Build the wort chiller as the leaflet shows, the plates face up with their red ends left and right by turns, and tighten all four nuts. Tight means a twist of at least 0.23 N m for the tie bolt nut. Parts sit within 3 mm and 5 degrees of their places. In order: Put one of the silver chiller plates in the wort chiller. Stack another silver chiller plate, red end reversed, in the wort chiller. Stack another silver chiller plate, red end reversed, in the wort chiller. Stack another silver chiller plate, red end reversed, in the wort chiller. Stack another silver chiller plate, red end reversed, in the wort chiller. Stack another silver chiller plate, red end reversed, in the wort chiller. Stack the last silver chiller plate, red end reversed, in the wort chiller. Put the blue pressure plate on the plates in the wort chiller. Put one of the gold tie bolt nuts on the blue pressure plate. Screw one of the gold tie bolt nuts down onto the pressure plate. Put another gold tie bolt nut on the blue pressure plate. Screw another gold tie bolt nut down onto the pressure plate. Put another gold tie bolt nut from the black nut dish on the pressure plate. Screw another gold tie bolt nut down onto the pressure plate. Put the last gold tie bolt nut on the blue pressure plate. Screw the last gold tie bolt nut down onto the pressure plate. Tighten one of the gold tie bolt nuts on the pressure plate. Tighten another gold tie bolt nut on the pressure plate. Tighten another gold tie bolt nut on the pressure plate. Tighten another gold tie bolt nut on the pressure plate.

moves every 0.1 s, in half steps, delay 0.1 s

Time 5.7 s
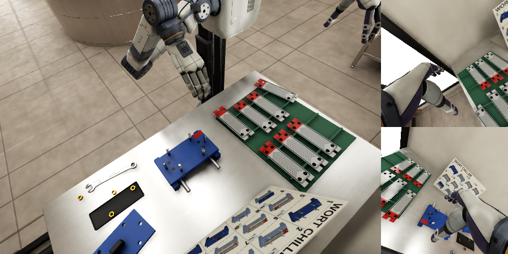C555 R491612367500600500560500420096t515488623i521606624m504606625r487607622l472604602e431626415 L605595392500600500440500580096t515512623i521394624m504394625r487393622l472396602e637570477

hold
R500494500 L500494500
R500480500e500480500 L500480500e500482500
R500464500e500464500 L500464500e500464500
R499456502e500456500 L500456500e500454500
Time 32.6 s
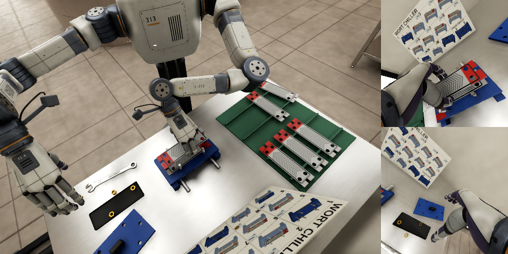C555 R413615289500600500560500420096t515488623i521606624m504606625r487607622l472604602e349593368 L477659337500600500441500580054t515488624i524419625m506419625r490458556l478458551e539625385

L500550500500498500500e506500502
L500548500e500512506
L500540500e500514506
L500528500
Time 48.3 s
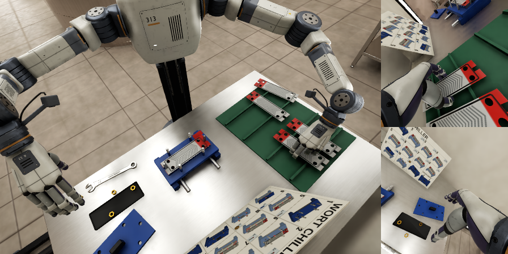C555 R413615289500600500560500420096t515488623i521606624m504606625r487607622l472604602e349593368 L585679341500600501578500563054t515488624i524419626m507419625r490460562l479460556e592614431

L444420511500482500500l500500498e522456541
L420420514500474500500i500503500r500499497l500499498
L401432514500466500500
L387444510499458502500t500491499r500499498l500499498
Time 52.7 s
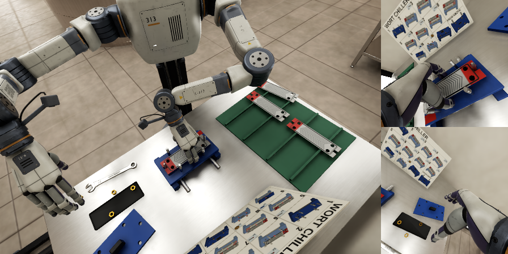C555 R413615289500600500560500420096t515488623i521606624m504606625r487607622l472604602e349593368 L477671337499600500441500580069t515496625i524411626m507411626r490459558l478459553e541615382

Lr500500502l500500503
Lt500499500
L500484500r500500502l500500502
L500456500r500500502
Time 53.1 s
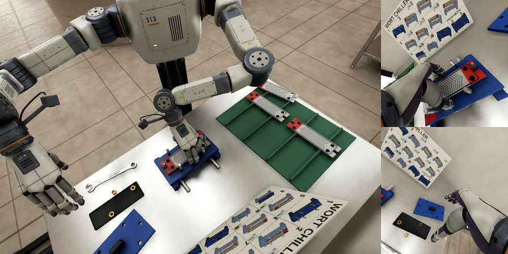C555 R413615289500600500560500420096t515488623i521606624m504606625r487607622l472604602e349593368 L477671337499600500441500580070t515496625i524410626m507411626r490459562l478460557e541615382

L514430509500506500500r500500502
L538418525500518500500r500500502l501500501e560448511
L572434549500534500500
L607468573500552500500l501501501
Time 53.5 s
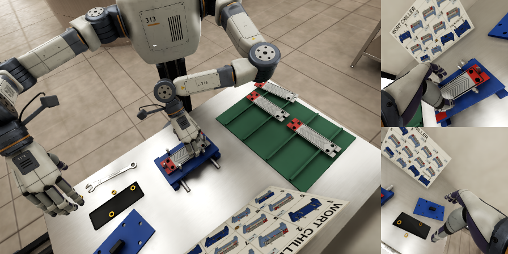C555 R412615289500600500560500420096t515488623i521606624m504606625r487607622l472604602e349593368 L480659339500600500445500584070t515496625i524410626m507411626r490459565l478460559e547609382

L628498586503562499500
L630512591503562499500e668480651
L625518589502562501500e648476678
L621520586500560500500r500500501e624474700
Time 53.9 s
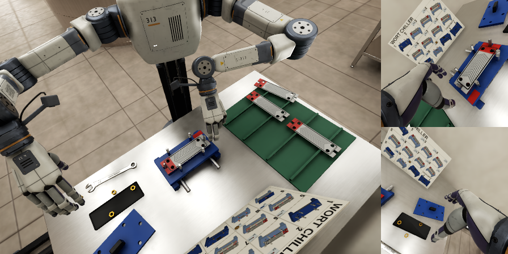C555 R413615289500600500560500420096t515488623i521606624m504606625r487607622l472604602e349593368 L504657355500600500481500598070t515496625i524410626m507411626r490459565l479461560e579603404

L620524583500558500500e593474711
L609526578500554500500e560472698
L603526571502550501500e533470677
L597524565502548501500e512474651
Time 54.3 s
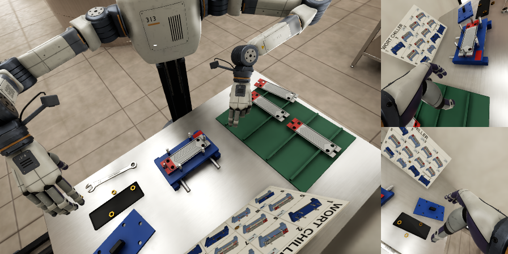C555 R413615289500600500560500420096t515488623i521606624m504606625r487607622l472604602e349593368 L527661372500600500523500597070t515496625i524410626m507411626r490459566l479461560e599598444

L589520556500544500500
L584518552500540500500
L585520555500540500500
L583520556500540500500
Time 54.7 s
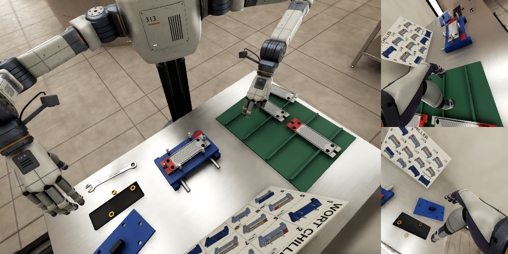C555 R413615289500600500560500420096t515488623i521606624m504606625r487607622l472604602e349593368 L546665384500600500551500586070t515496625i524410626m507411626r490459566l479461560e600594472

L585520557500542500500
L571516548500538500500
L555512539500530500500
L532508523500518500500
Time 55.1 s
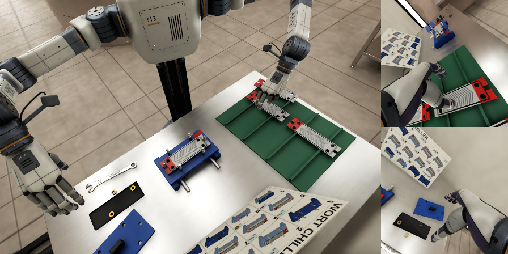C555 R413615289500600500560500420096t515488623i521606624m504606625r487607622l472604602e349593368 L562669395500600500572500569070t515496625i524410626m507411626r490459566l479461560e597593484

hold
hold
hold
L500516500
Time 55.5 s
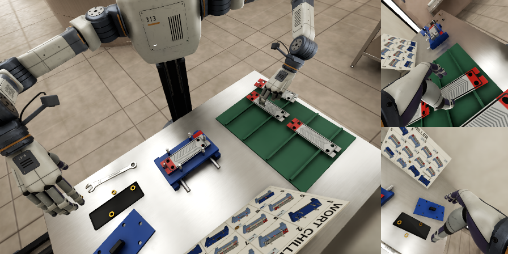C555 R413615289500600500560500420096t515488623i521606624m504606625r487607622l472604602e349593368 L567670398500600500578501563070t515496625i524410626m507411626r490459566l479461560e597593486

L500532500
L501544503
L499546502
L500542500
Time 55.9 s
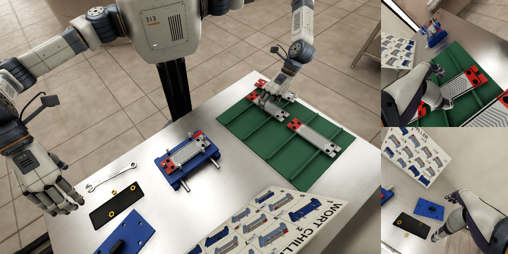C555 R413615289500600500560500420096t515488623i521606624m504606625r487607622l472604602e349593368 L567675398500600500578500563070t515496625i524410626m507411626r490459566l479461560e597593484

L500532500
L500518500501500498500
hold
hold
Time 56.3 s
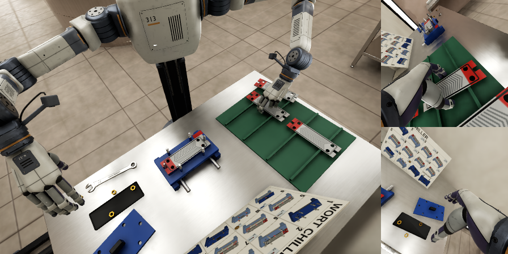C555 R413615289500600500560500420096t515488623i521606624m504606625r487607622l472604602e349593368 L567682398500600500578500563070t515496625i524410626m507411626r490459566l479461560e598594481

hold
Lt500490500i500510500m500510500
Lt500497500i499501500m500502500r500500499l500500499
Lt500498500i500501500m500503500r500501500l500499500
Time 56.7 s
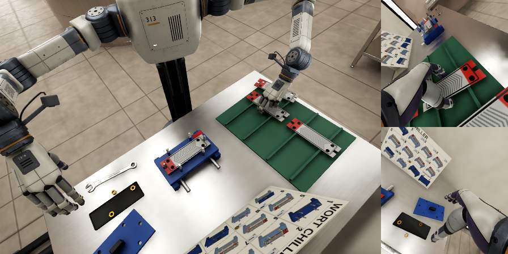C555 R413615289500600500560500420096t515488623i521606624m504606625r487607622l472604602e349593368 L567682398500600500578499563060t515491625i524416626m507416626r490459566l479461560e598594481

Lt500497500i500504500m500504500l500499500
Lt500497500i500503500l501500500
Lt500497500i500503500
Lt500500499
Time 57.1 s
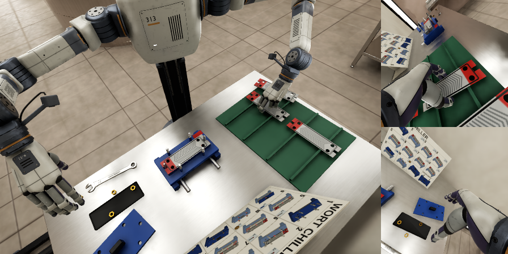C555 R413615289500600500560500420096t515488623i521606624m504606625r487607622l472604602e349593368 L567682398500600500578500563056t515489625i524418626m507418626r490460566l479461559e598594481

Lt500495499i500502499m500503499r500499498l500500499
Lt501492500i499504500m499505499r500500497l500500497
Lr500500497
L500488500t500491500i500505500m500506499r500500497l501500497
L500466500r500500497
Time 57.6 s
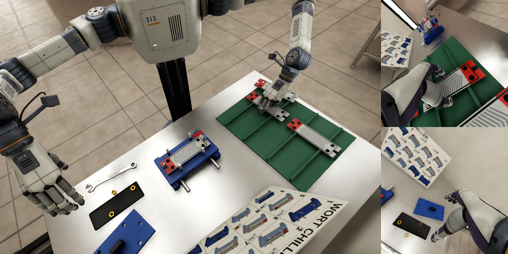C555 R413615289500600500560500420096t515488623i521606624m504606625r487607622l472604602e349593368 L567682398500600500578499563054t515489625i523419626m506419625r490460563l479461557e598594481

L492442493500504500500r500500497l501499498
L476422484500512500500t500491499r500500497l500500498
L455416471500524500500
L434418458500534500500r500499497l500500498
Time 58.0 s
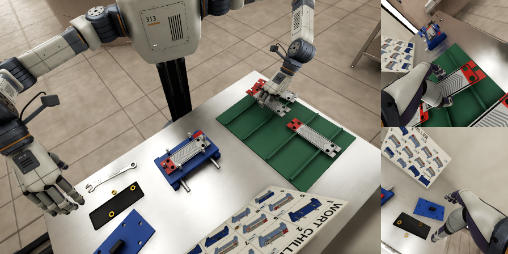C555 R413615289500600500560500420096t515488623i521606624m504606625r487607622l472604602e349593368 L564670396500600500581500559054t515489625i524420626m507420625r490460560l479460554e598593483

L417430444502542501500
Re498500499 L406446434502548501500e517496377
L401468430502550501500r500499499l500499499e510492354
L396486426500552500500e495492341
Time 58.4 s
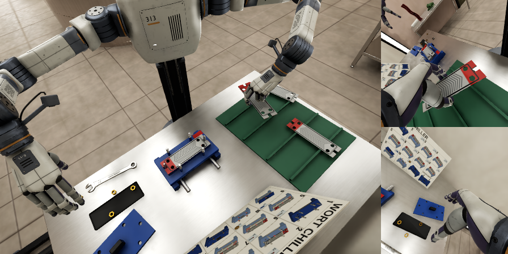C555 R413615289500600500560500420096t515488623i521606624m504606625r487607622l472604602e349593368 L546656385500600500595499531054t515489624i524420626m507420625r490460557l479460552e600593466

L392498425499554502500e478500335
L392500425499556502500r499499499l500499499e461504336
L394502426500556500500e443506339
L391502427500556500500e427506344
